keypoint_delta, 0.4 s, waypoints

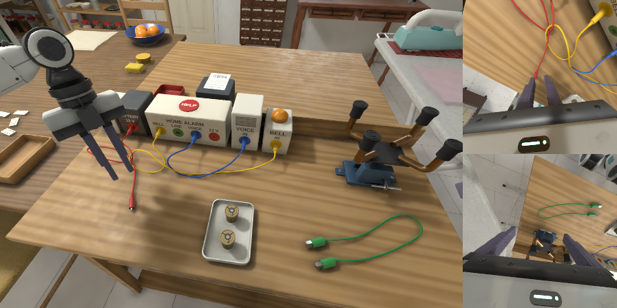R 422 276 187, -1 94 34, -100 0 -3, 128. L -254 397 319, 19 96 -22, 76 0 65, 25. Base. Head 10 47. Camera 486, 0 73 68, 100 0 0

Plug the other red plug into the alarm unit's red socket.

R500500500 L517531483489499472463499501 B500500500
